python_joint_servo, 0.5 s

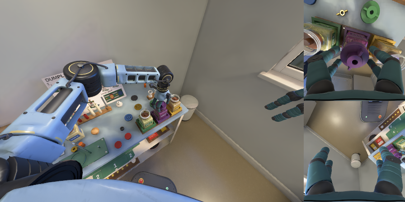R joints 1 111 30 116 -57 106 127, 343 -336 413, 0 0 -100, 0 100 0, 112, tips 19 -66 131, 19 66 131, -19 66 131, -19 -66 131. L joints 91 16 -104 77 -85 77 30, 516 41 139, 0 0 -100, 86 -50 0, 65, tips 19 41 130, 19 -41 131, -19 -41 131, -19 41 131. Torso joints 758. Base. Head 12 50. Camera 129 15 634, 63 14 -77, 21 -98 0
right.servo_j([0.010, 1.929, 0.527, 2.032, -0.994, 1.846, 2.209])
right.gripper.move(0.112)
right.move_thumb(0.019, -0.066, 0.131)
right.move_index(0.019, 0.066, 0.131)
right.move_middle(-0.019, 0.066, 0.131)
right.move_ring(-0.019, -0.066, 0.131)
left.servo_j([1.596, 0.281, -1.817, 1.341, -1.490, 1.340, 0.521])
left.gripper.move(0.065)
left.move_thumb(0.019, 0.041, 0.130)
left.move_index(0.019, -0.041, 0.131)
left.move_middle(-0.019, -0.041, 0.131)
left.move_ring(-0.019, 0.041, 0.131)
torso.move(0.758)
base.move(0.000, 0.000, 0.000)
head.move(0.211, 0.871)

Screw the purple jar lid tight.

right.servo_j([0.010, 1.924, 0.524, 2.037, -0.999, 1.843, 2.211])
left.servo_j([1.609, 0.272, -1.844, 1.336, -1.474, 1.321, 1.753])
left.gripper.move(0.066)
left.move_middle(-0.019, -0.040, 0.131)
left.move_ring(-0.019, 0.042, 0.131)
torso.move(0.760)
head.move(0.213, 0.872)
